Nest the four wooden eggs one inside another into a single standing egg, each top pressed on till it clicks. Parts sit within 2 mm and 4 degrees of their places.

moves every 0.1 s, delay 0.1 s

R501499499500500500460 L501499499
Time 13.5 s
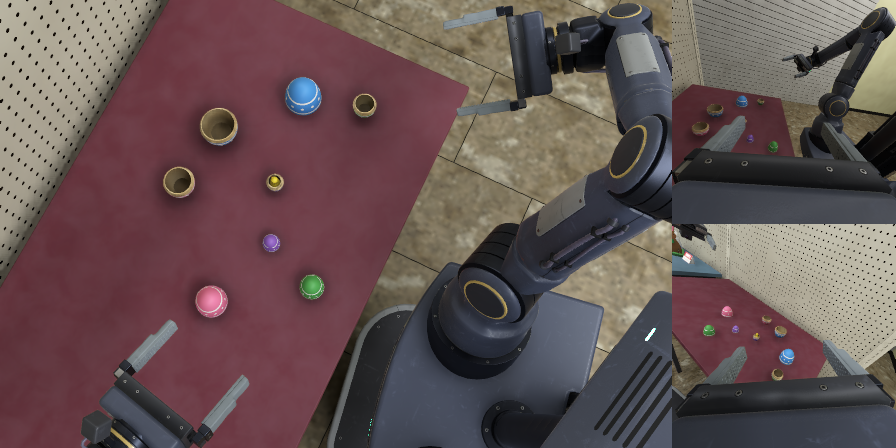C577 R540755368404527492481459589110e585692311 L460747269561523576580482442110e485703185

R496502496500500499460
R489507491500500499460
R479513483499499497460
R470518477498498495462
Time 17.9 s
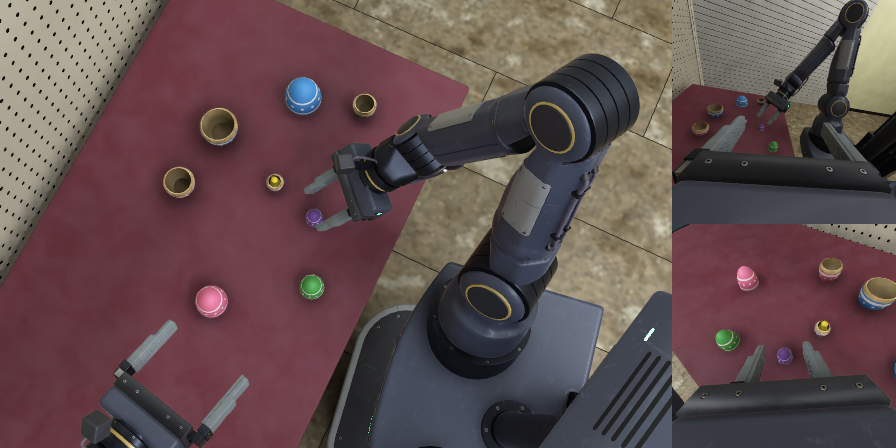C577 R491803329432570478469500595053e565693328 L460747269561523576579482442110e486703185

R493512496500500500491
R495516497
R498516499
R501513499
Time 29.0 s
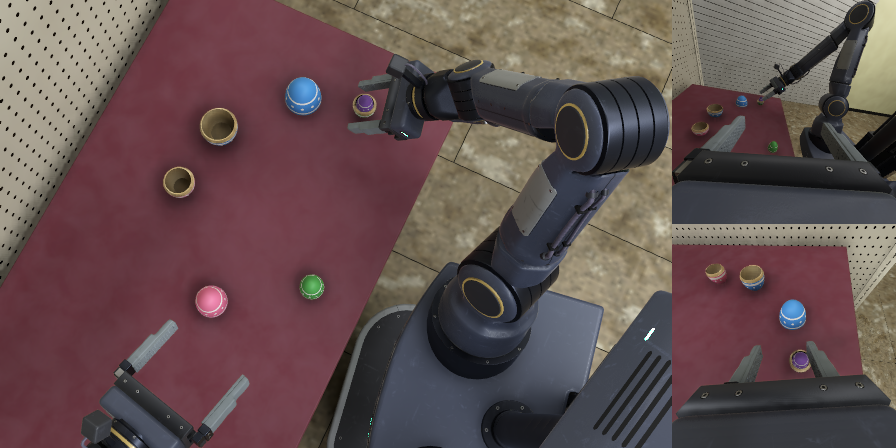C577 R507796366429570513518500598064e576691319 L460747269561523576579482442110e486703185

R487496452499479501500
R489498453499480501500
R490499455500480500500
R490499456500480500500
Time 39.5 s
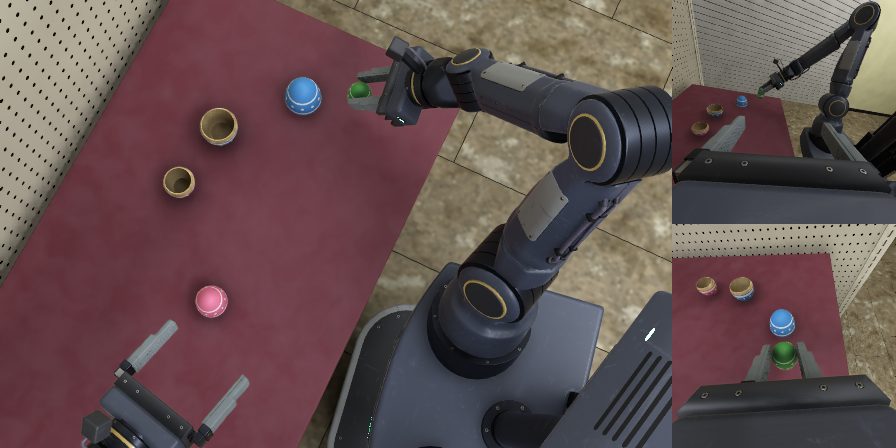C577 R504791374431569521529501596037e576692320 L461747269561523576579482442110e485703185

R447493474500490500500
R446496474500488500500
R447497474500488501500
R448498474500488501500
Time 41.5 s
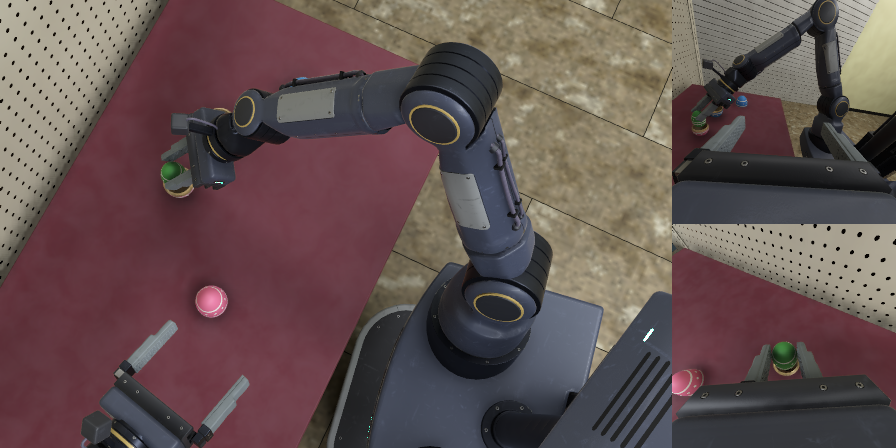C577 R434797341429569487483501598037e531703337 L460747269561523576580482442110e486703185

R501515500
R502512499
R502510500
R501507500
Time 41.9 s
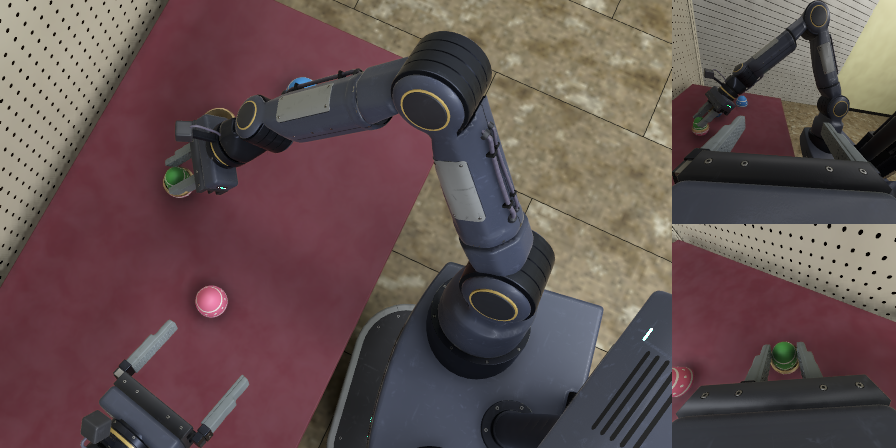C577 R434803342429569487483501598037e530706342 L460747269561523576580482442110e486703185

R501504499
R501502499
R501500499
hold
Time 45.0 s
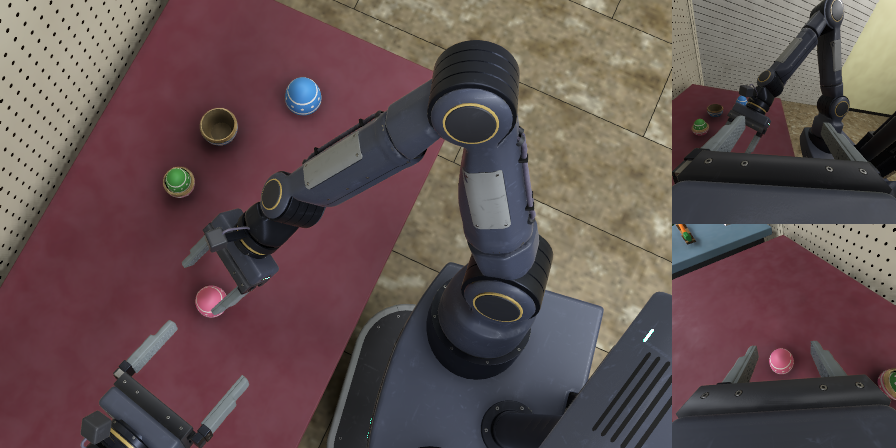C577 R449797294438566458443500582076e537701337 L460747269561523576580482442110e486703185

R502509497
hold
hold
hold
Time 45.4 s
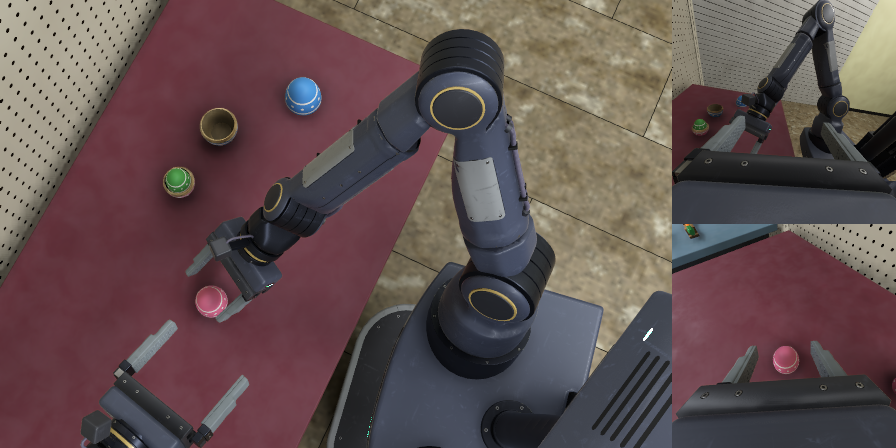C577 R450799293438566457443500582076e535703340 L460747269561523576580482442110e486703185

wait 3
R500500500
hold
hold
R501499500
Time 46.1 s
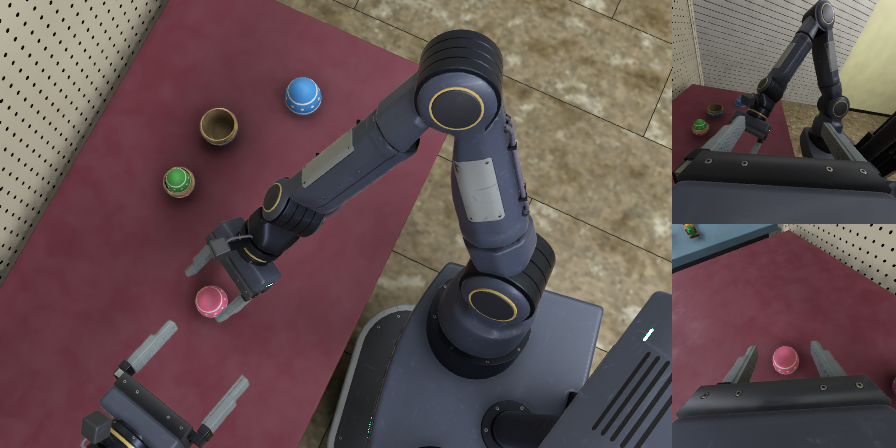C577 R449799294438566457443500582076e535703340 L460747269561523576579482442110e486703185

hold
R500502499
R498508497
R497514497
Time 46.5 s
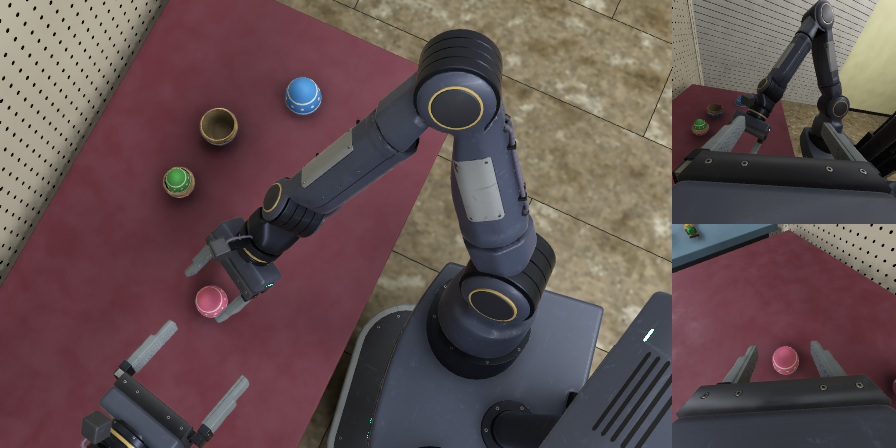C577 R449801293438566457443500582076e534705342 L460747269561523576580482442110e486703185

R498518497e484514510
R499519498500500500491e482507498
R500517498e481503491
R500514500e485502491
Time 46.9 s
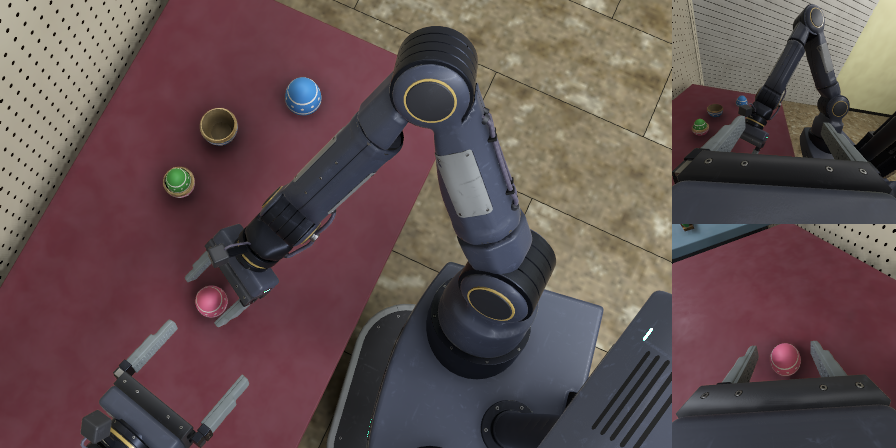C577 R448808292439566457443500582067e527709343 L460747269561523576580482442110e486703185

R501511500e489502494
R501506500e493502497
R501502500e496501499
Re498500499
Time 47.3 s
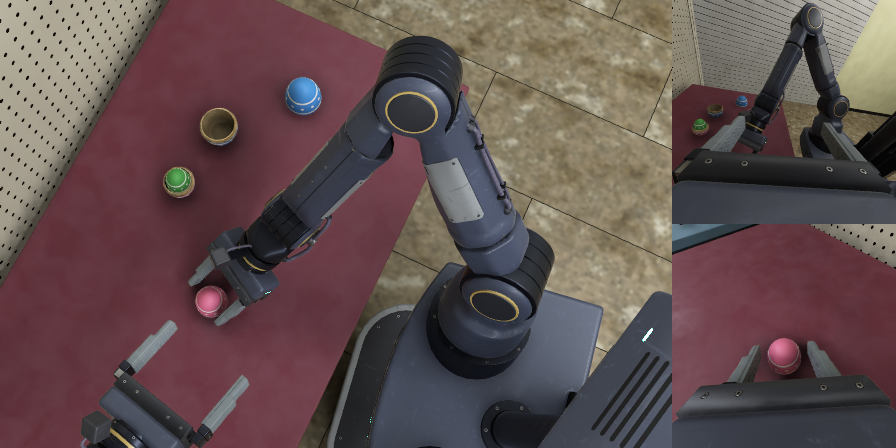C577 R448811292439566457443500582067e524709341 L460747269561523576579482442110e486703185

hold
R501499500500500500460
R501499500500500500460
R501499500500500500460
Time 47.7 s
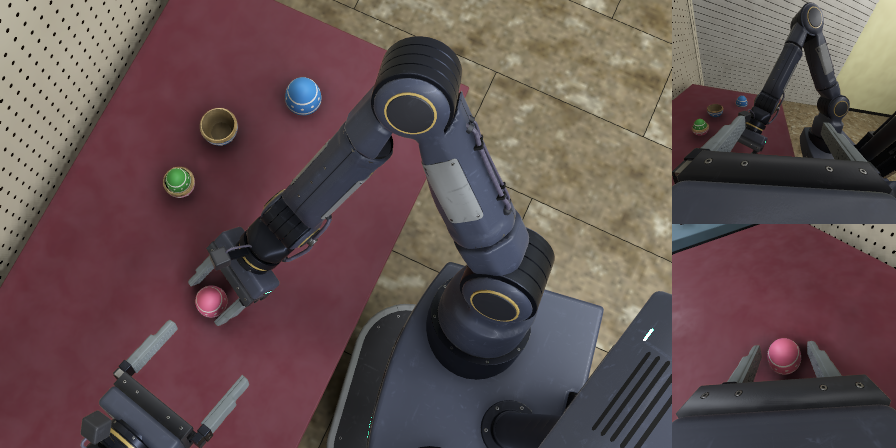C577 R448811292439566457443500582067e524709341 L460747269561523576579482442110e486703185

hold
R501500500500500500460
R501500499500500500460
R501500499500500500490
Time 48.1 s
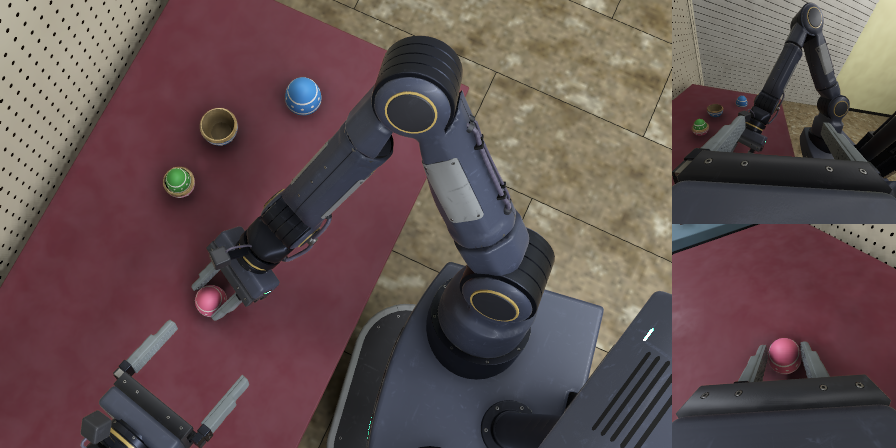C577 R448811293439566457443500582047e524709341 L460747269561523576579482442110e486703185

R501500499500500500490
R501500500500500500490
hold
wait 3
R501489500500501500500
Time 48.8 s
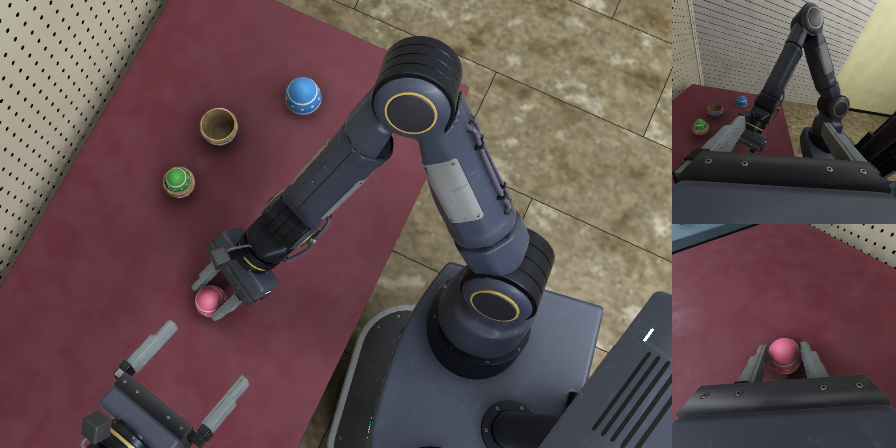C577 R448811292439566457443500582047e524709341 L460747269561523576579482442110e486703185

R500479502500502500500
R499473504500504500500
R498475507500504500500e522496509
R497476508500504501500e519489495
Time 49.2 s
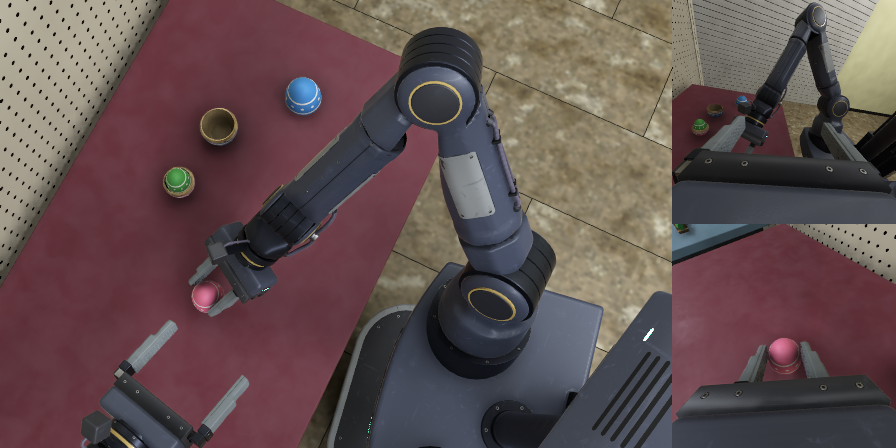C577 R447802294437567460446500584047e532707344 L460747269561523576579482442110e486703185

R496475512500505501500e516481479
R494473522499508500500
R490471537500511500500
R487479549500513500500
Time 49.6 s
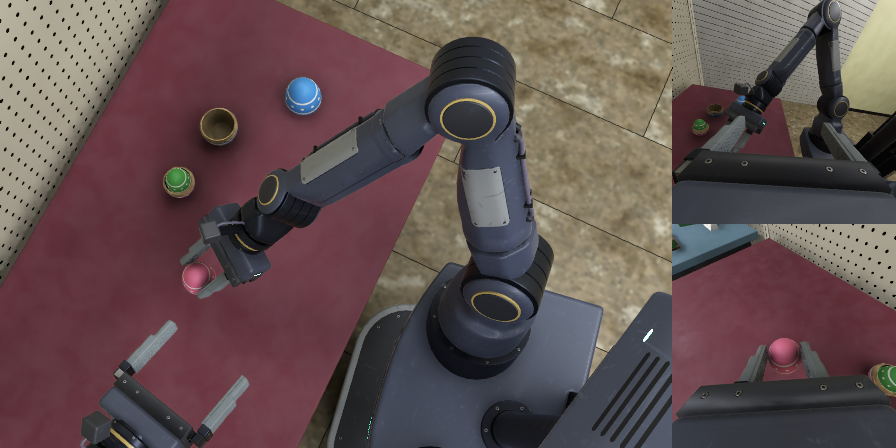C577 R444792303433566466455500589047e539698334 L460747269561523576579482442110e486703185

R484487557500514500500
R483496559500514500500
R483500558500514500500
R486503550500511500500
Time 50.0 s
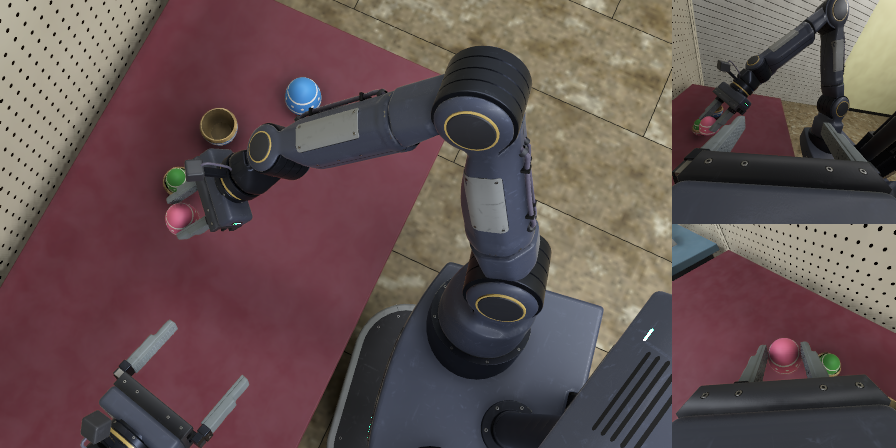C577 R437789327428566480473500596047e539698333 L460747269561523576580482442110e486703185

R489505543500508500500
R492507531500505500500
R495508519500503500500
R498506508
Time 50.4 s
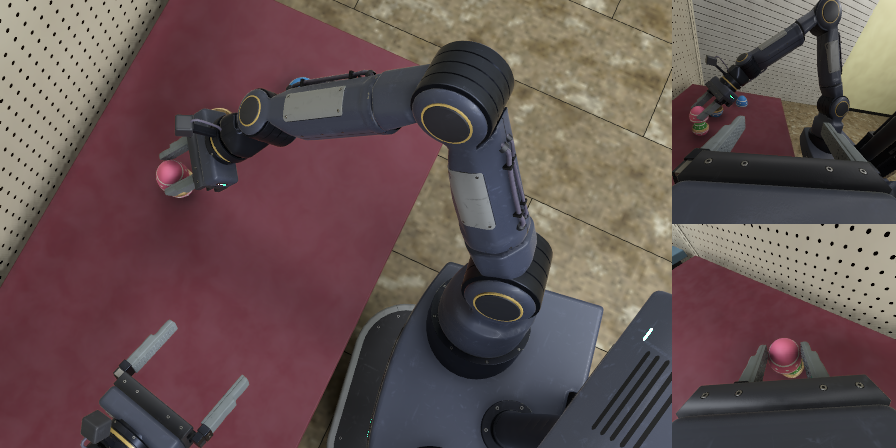C577 R434792341426566486481500598047e534701336 L460747269561523576580482442110e486703185

hold
hold
hold
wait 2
R501499498
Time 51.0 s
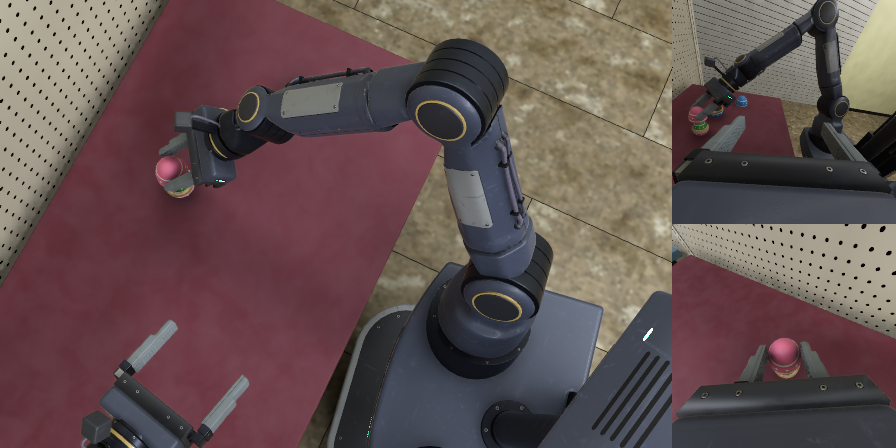C577 R433793342426566486482500598047e534702336 L460747269561523576579482442110e486703185

hold
hold
hold
R502505500
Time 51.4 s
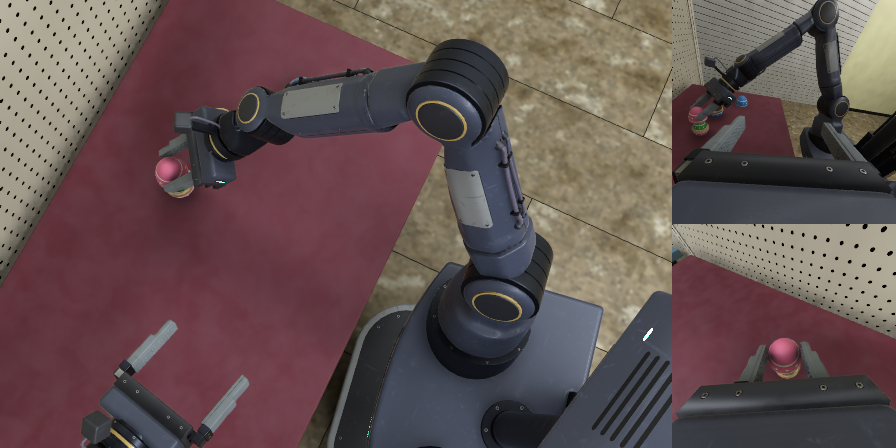C577 R433793341426566486482500598047e534701336 L460747269561523576579482442110e486703185

R502511500500501500500
R501516500
R501517500
R501515500
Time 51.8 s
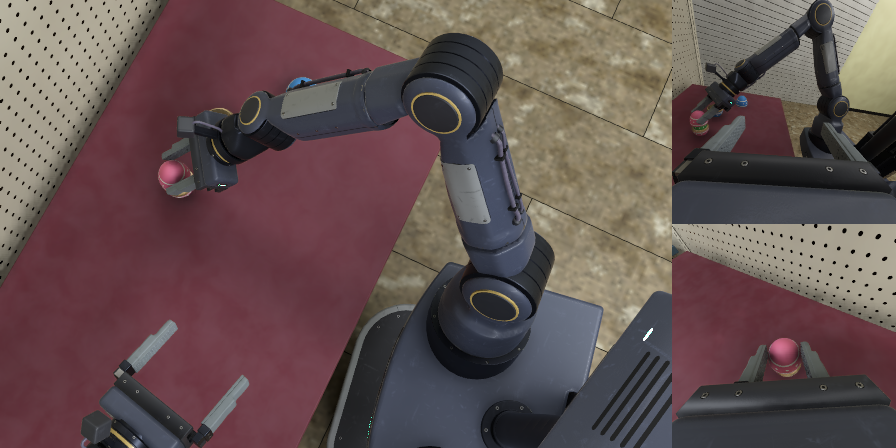C577 R433798341426566487482500598047e532705341 L460747269561523576580482442110e486703185

R501512500
R501508500
R501506500
R501504499
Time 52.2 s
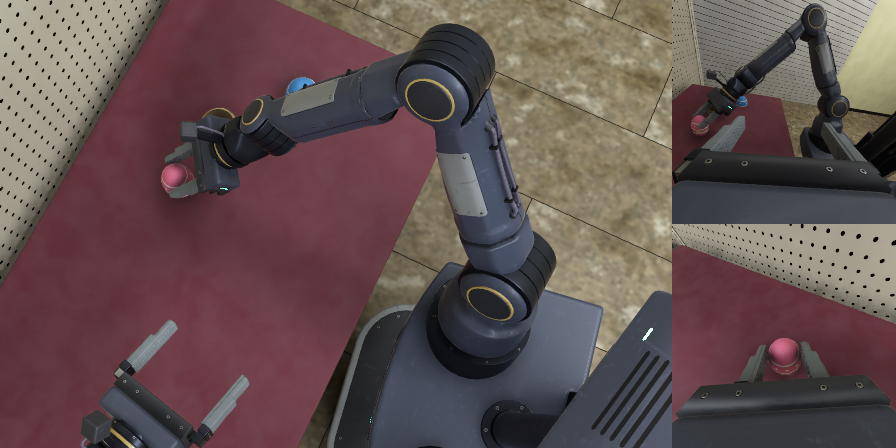C577 R434803341426566487482500598047e532708344 L460747269561523576580482442110e486703185

R501503500
R501502499
hold
hold
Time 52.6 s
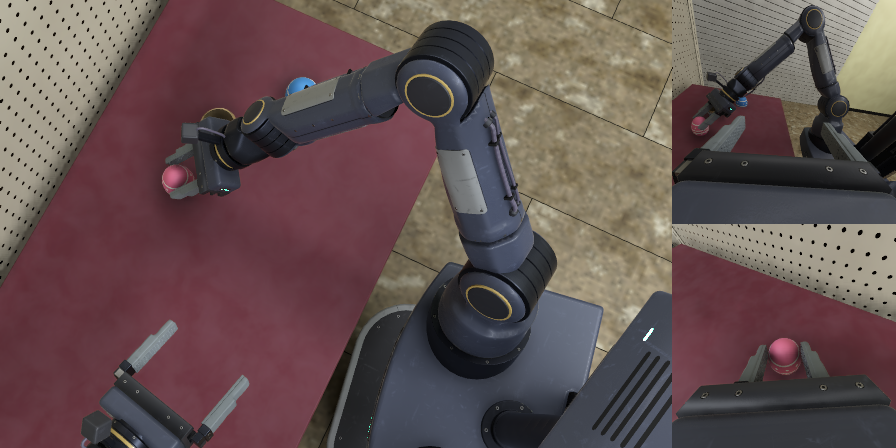C577 R434803341426566487482500598047e532708346 L460747269561523576580482442110e486703185

R501503500
R501505500
R501506500500500500500
R501507500
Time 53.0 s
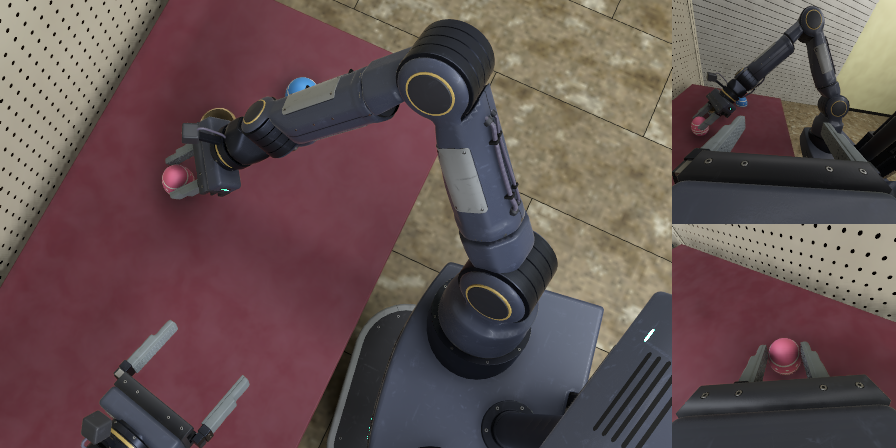C577 R434804341426566487482500598047e532709347 L461747269561523576580482442110e486703185

R501507499
R501506499
R501500499
R501493500
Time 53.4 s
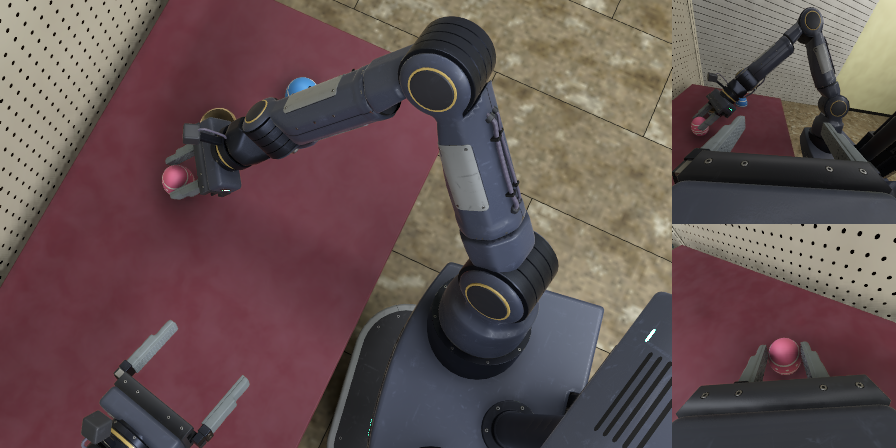C577 R433804341426565487482500598047e532709347 L460747269561523576579482442110e486703185

R501482499
R502473499
R502480499
hold
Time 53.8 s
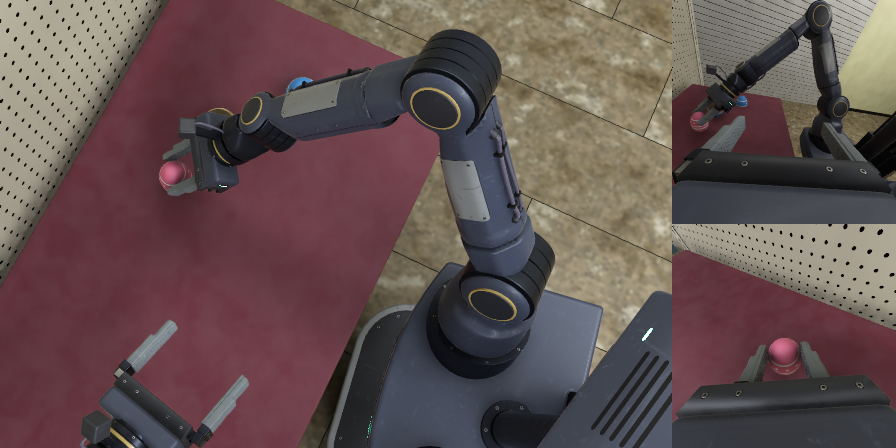C577 R434796341426566487482500598047e533703339 L460747269561523576579482442110e486703185

hold
hold
hold
hold
R502491502500501500500
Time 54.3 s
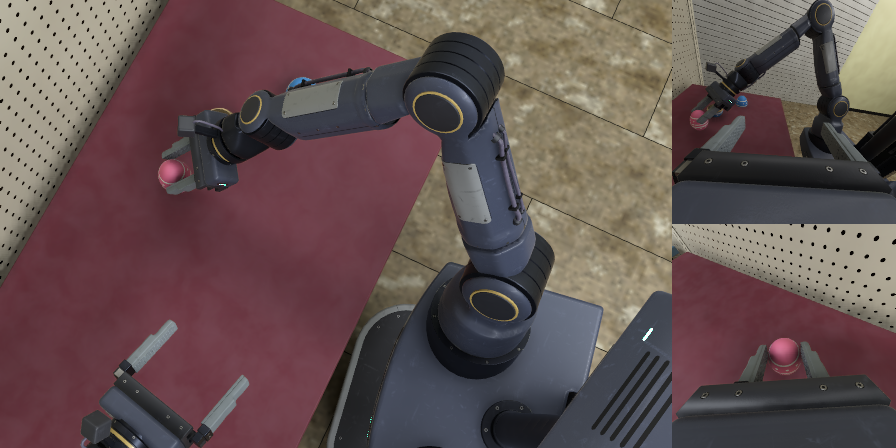C577 R434796341426566487482500598047e533703339 L460747269561523576579482442110e486703185

R505483506500503500500
R511479516501505500500
R518482526501507500500
R524488536500509500500
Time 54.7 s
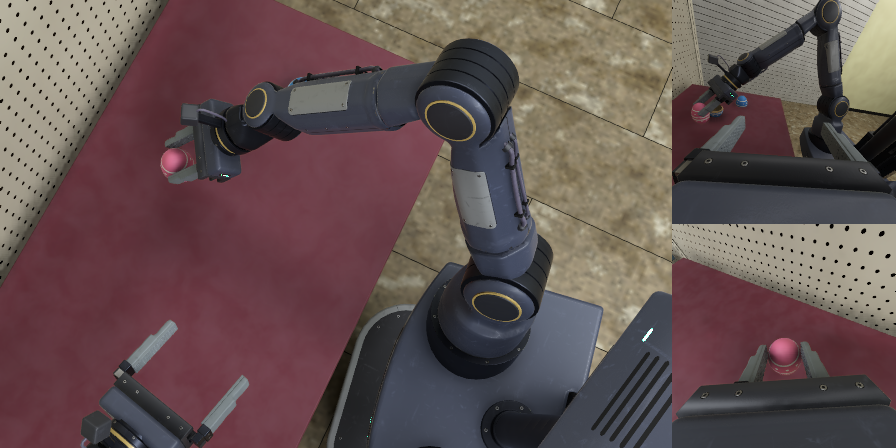C577 R438789348425566492489500599047e539699335 L460747269561523576579482442110e486703185

R526495539500510500500
R524501536500509500500
R521504530500507500500
R514506520500504500500
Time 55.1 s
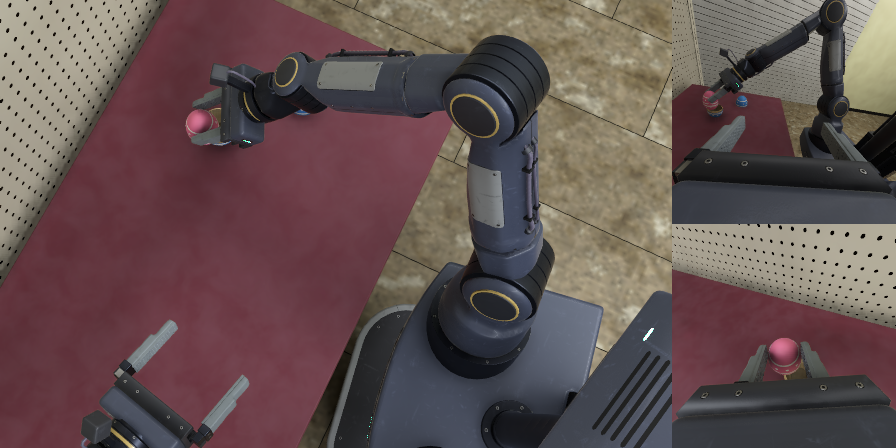C577 R447789362425566501501500600047e545698336 L460747269561523576579482442110e486703185

R509507513500503500500
R504505505
hold
hold
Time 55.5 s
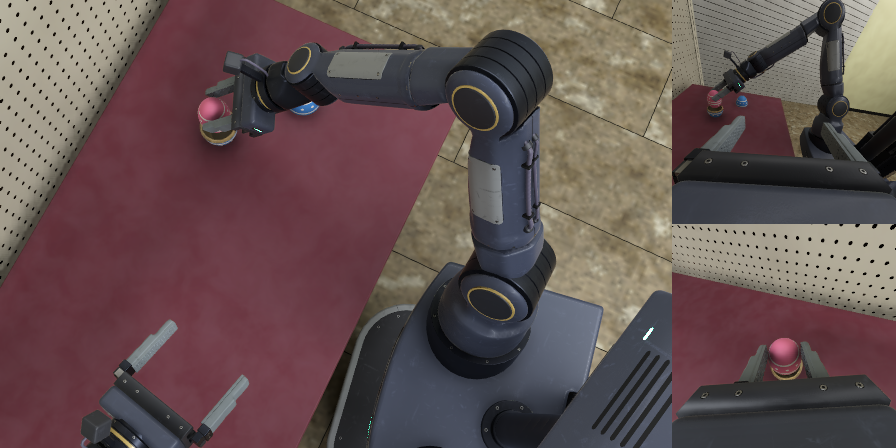C577 R449791366425566503504500600047e545699338 L460747269561523576580482442110e486703185

R501499499
R501501499
R501510499
R500519499
R500521500
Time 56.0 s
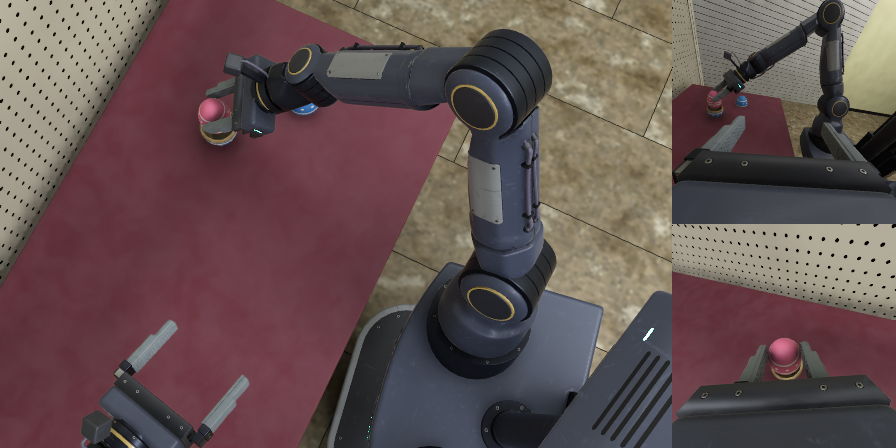C577 R449794366425566503504500600047e543701340 L460747269561523576579482442110e486703185

R501517500
R501513499
R501510499
R501506499
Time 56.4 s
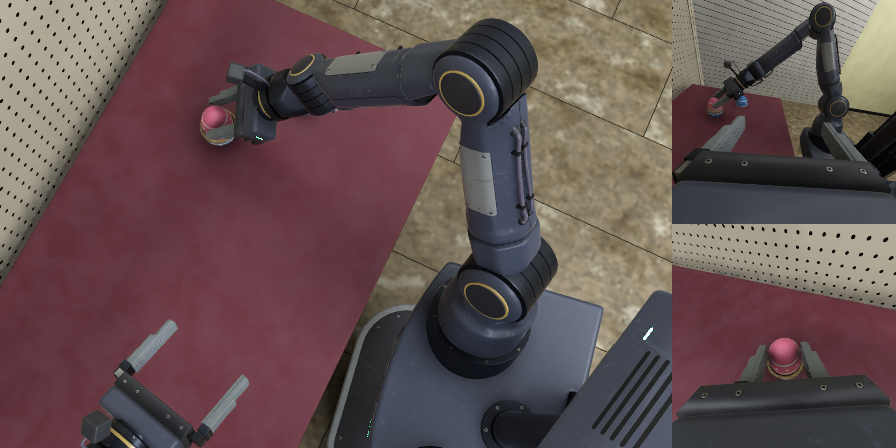C577 R449801366425566503504500600047e542704344 L460747269561523576580482442110e486703185

R501504500
hold
R500500499
hold
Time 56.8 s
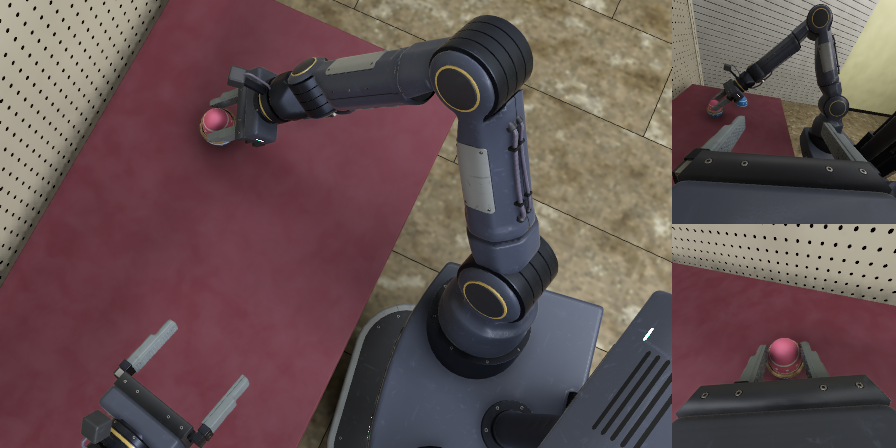C577 R449802366425566503504500600047e541705345 L460747269561523576580482442110e486703185

hold
R501499499500500501528
hold
R501499499500500500500
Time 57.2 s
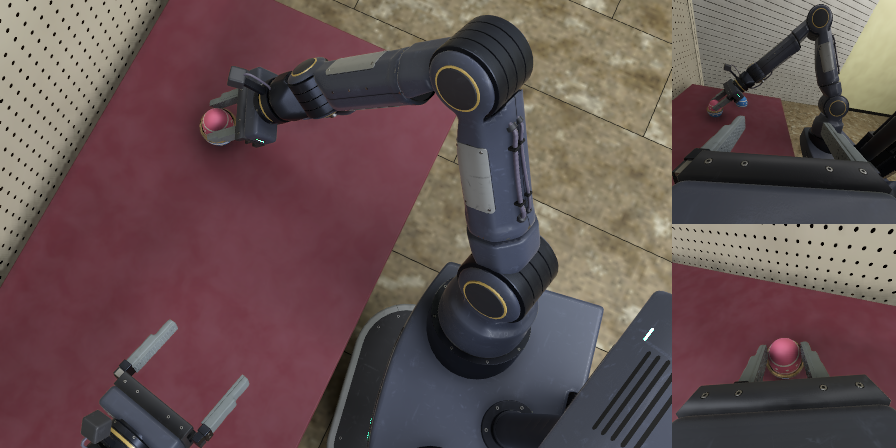C577 R449802366425566503504500600047e542705345 L460747269561523576579482442110e486703185

hold
hold
hold
hold
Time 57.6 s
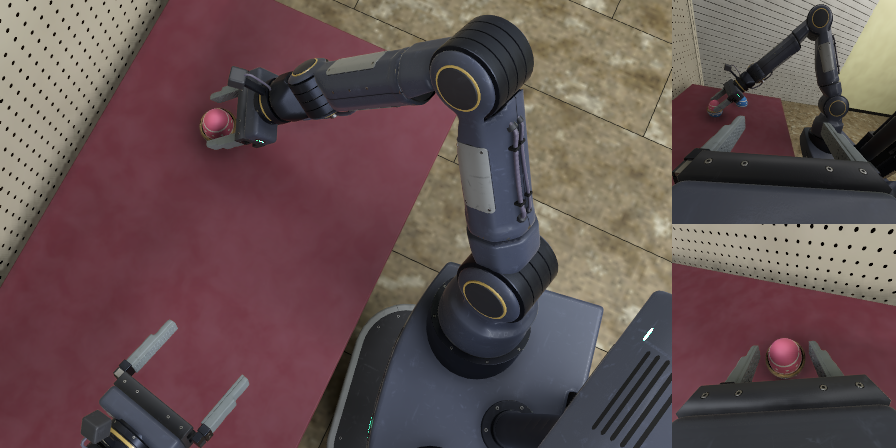C577 R449802366425566503504500600075e541705345 L460747269561523576579482442110e486703185

hold
R503491500500501500512
R508483502500502500500
R519479507500504500500
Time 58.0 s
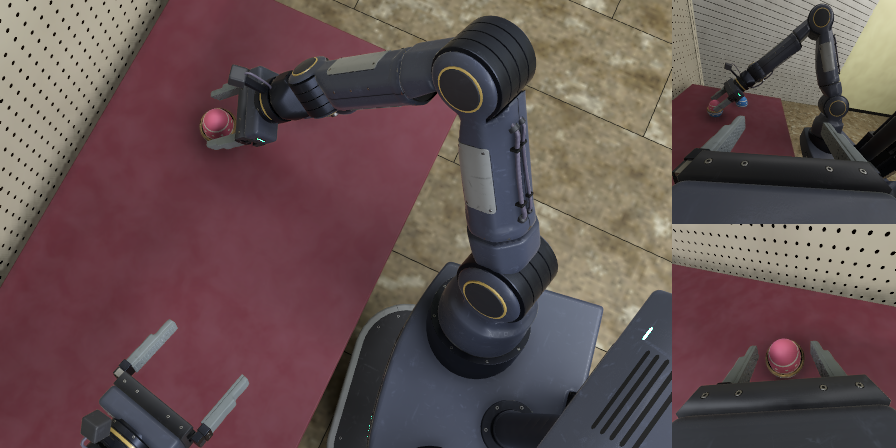C577 R450799366425566504505500600078e543703343 L460747269561523576579482442110e486703185

R531481513500506500500
R540486517500507500500
R546493520500509500500
R546498520500509500500
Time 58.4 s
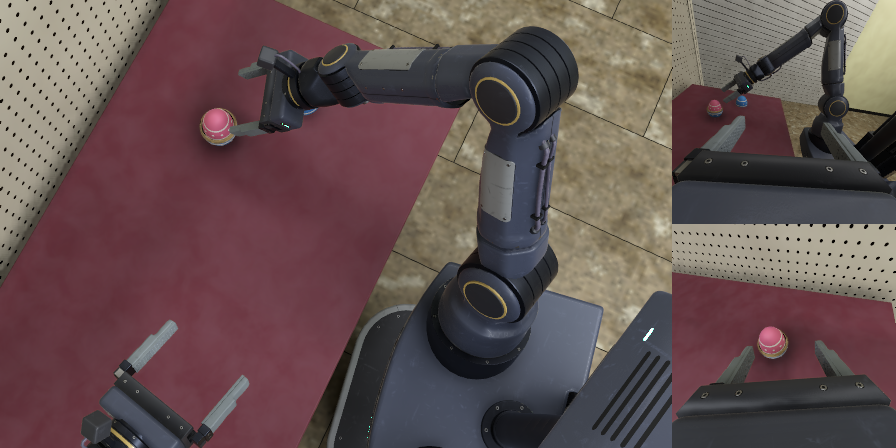C577 R468794374426566513517500599087e554697337 L460747269561523576579482442110e486703185

R545501519500509500500
R540503517500507499500
R534505514500505499500
R524507510500503500500
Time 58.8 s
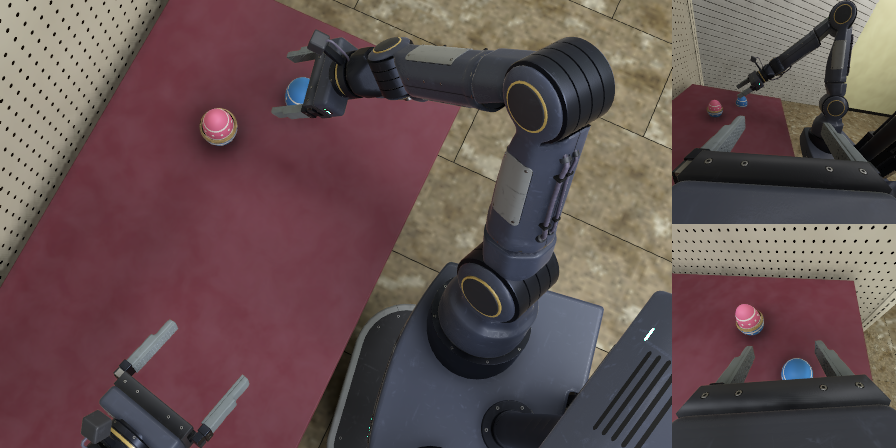C577 R482795380428566519525500597087e561696334 L460747269561523576579482442110e486703185

R515508506500502500500
R507505502
hold
R501499499
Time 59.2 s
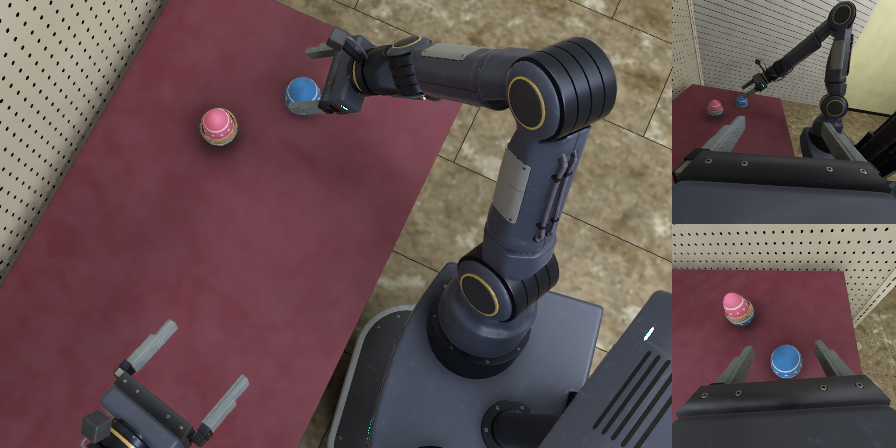C577 R486797381428566520527500596087e561696335 L460747269561523576579482442110e486703185

hold
R500501499
R498507500
R497514501
R496520501500501500500
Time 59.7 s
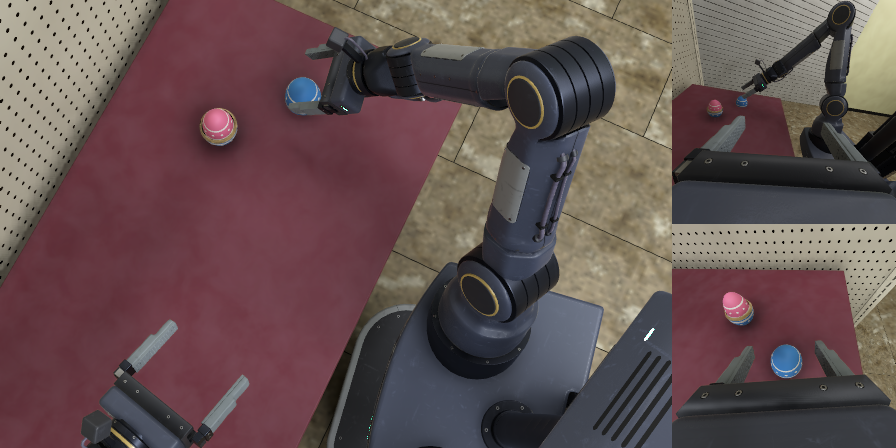C577 R485799382428567520527500596087e558697337 L460747269561523576580482442110e486703185

R497523500501501500491
R499522499
R501518500500500500500
R501512500
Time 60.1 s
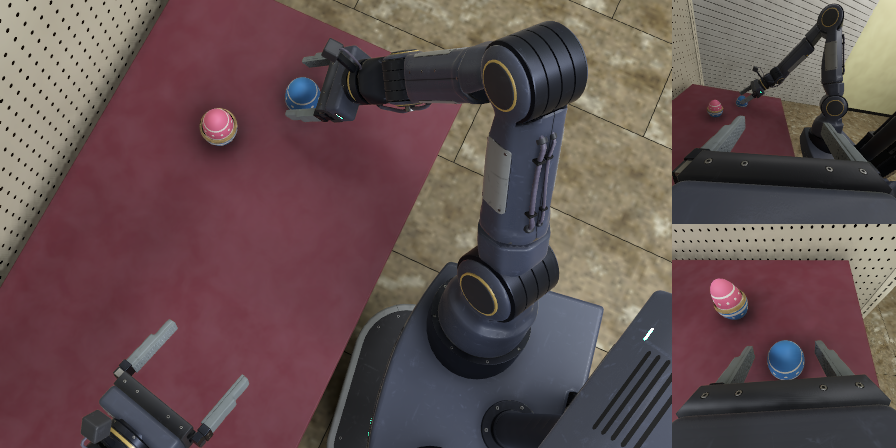C577 R484808382428567521528499596080e553701343 L460747269561523576580482442110e486703185

R501508500
hold
hold
hold
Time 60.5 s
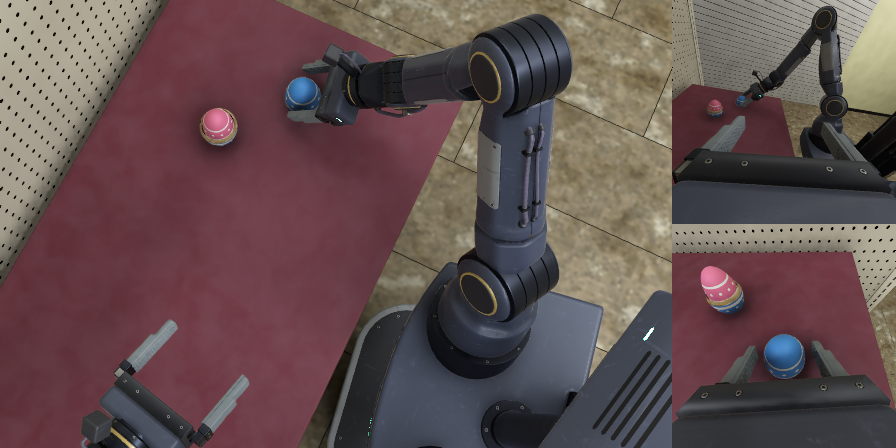C577 R484811382428567521528500596078e551702345 L460747269561523576580482442110e486703185

R501499499500500500460
R501499499500500500460
R501499499500500500460
R500499499500500500460
R500499499500500500490
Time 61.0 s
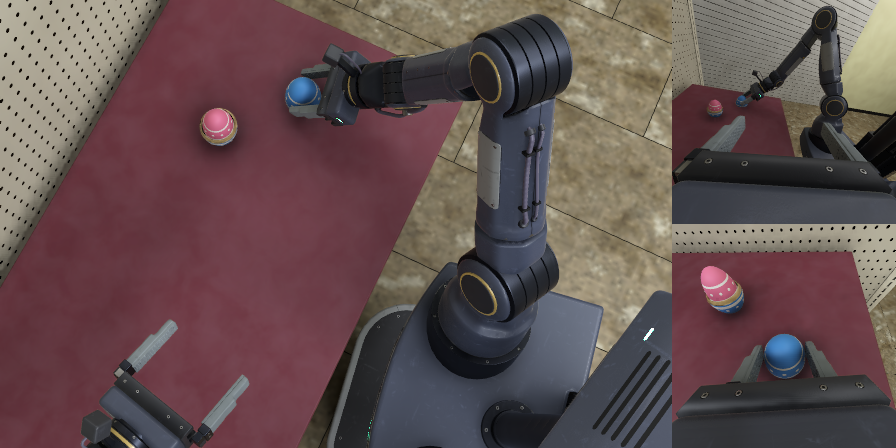C577 R484811382428567521528500596059e552702345 L460747269561523576579482442110e486703185

R500499499500500501490
R501499500500500501490
hold
hold
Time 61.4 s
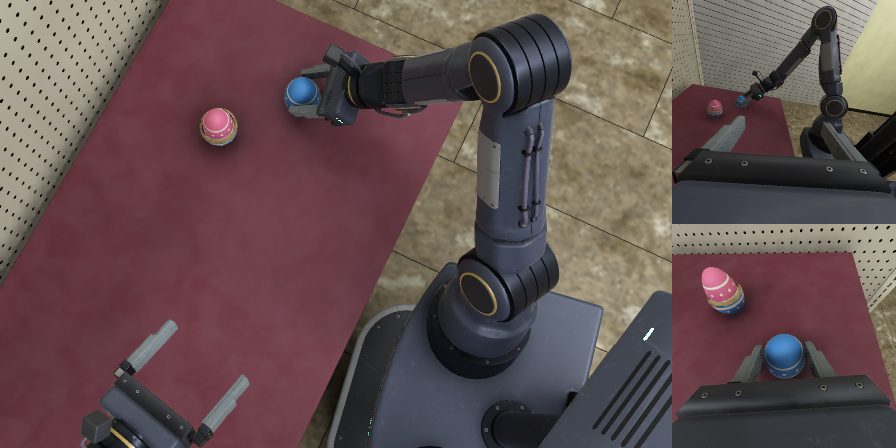C577 R484811382428566521528500596059e551702345 L460747269561523576579482442110e486703185

hold
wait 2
R500491499500499500500
R499480498500498500500
R497467497500497500500
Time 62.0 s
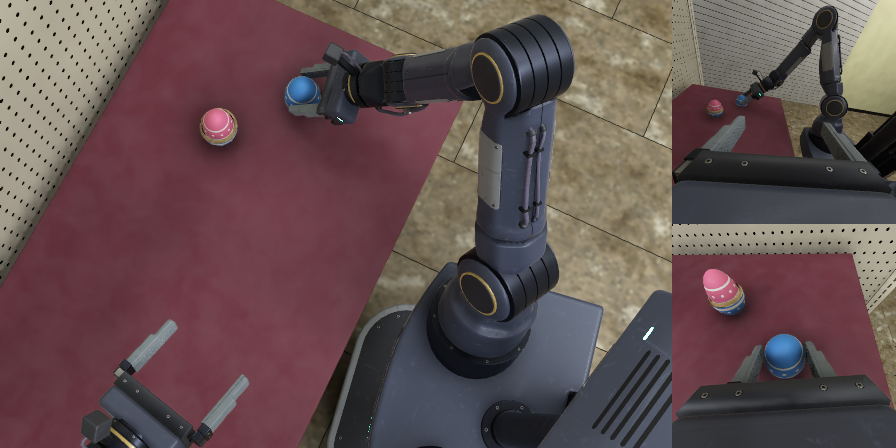C577 R483808382428566520526500596059e554701343 L460747269561523576579482442110e486703185

R494460495500495500500
R486457493500494500500
R478459491500493500500
R469468488500493500500
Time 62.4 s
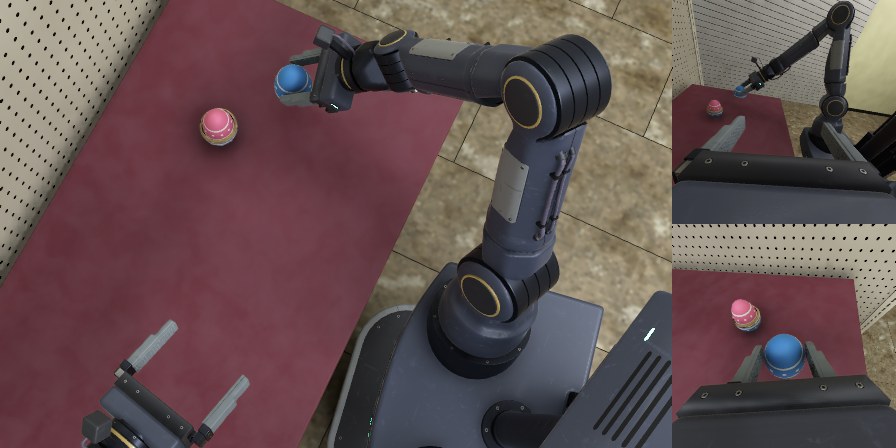C577 R478791379427566514519500598059e560696334 L460747269561523576579482442110e486703185

R461478486500492500500
R455489483500492500500
R455497483500493500500
R460502484500495501500
